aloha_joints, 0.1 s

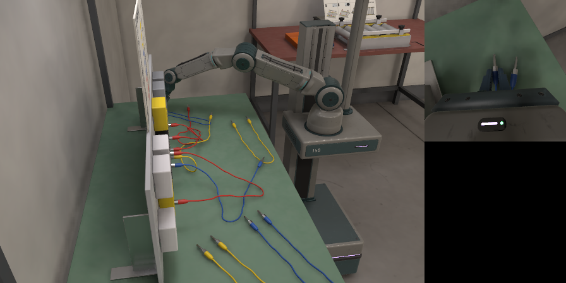R joints 103 62 -16 55 26 30 -16, -220 -759 16, -19 -55 -82, -94 33 0, 14. Torso joints 415. Base. Camera 1436 -645 821, -85 9 -52, 12 99 -2
[1.800, 1.077, -0.286, 0.966, 0.457, 0.530, -0.280, 0.12, 0.415, 0.000, 0.000, 0.000]

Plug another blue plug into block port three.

[1.807, 1.010, -0.259, 1.054, 0.462, 0.512, -0.319, 0.00, 0.415, 0.000, 0.000, 0.000]
